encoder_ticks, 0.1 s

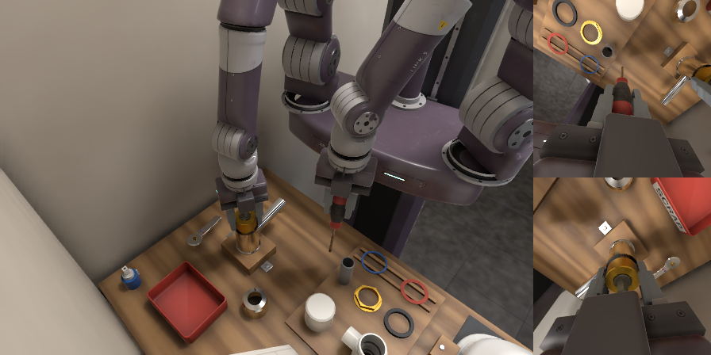R joints -6 15 36 114 1 15 -48, 350 -159 127, 0 1 -100, 79 -61 0, 47. L joints -41 -2 35 119 0 29 59, 265 12 206, 1 0 -100, 30 -96 0, 29. Torso joints 751. Base. Camera 681 169 725, -55 -44 -71, -60 80 -3
1984,2216,2454,3349,2064,2219,1500,47,1581,2020,2442,3398,2042,2376,2716,29,751,0,0,2048

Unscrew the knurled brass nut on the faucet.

1980,2215,2454,3352,2045,2215,1191,37,1581,2020,2442,3399,2043,2377,2716,0,751,0,0,2048
